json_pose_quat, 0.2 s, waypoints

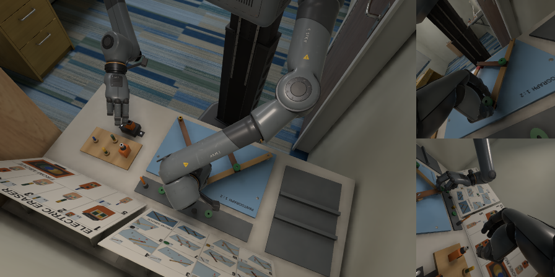R 533 -116 990, 46 11 -88, 58 72 39, 30, tips 17 23 123, 26 70 124, 6 70 124, -13 40 67. L 524 197 880, 0 0 -100, 95 30 0, 19, tips 16 -28 124, 25 -64 125, 6 -63 125, -14 -43 56. Base. Camera 752 357 1696, -40 -25 -88, -58 82 3
{"right": {"position": [0.533, -0.116, 0.990], "rotation": [0.203, 0.351, 0.904, 0.138], "gripper": 0.030, "thumb": [0.017, 0.023, 0.123], "index": [0.026, 0.070, 0.124], "middle": [0.006, 0.070, 0.124], "ring": [-0.013, 0.040, 0.067]}, "left": {"position": [0.524, 0.197, 0.880], "rotation": [0.002, -0.592, -0.806, 0.001], "gripper": 0.019, "thumb": [0.016, -0.028, 0.124], "index": [0.025, -0.064, 0.125], "middle": [0.006, -0.063, 0.125], "ring": [-0.014, -0.043, 0.056]}, "base": [0.000, 0.000, 0.000]}

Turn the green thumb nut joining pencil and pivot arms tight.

{"right": {"gripper": 0.031, "middle": [0.006, 0.071, 0.124]}, "left": {"position": [0.524, 0.197, 0.883], "rotation": [0.002, -0.527, -0.850, 0.001], "gripper": 0.023, "thumb": [0.016, -0.026, 0.124], "index": [0.025, -0.067, 0.125], "middle": [0.006, -0.066, 0.125], "ring": [-0.013, -0.042, 0.057]}}
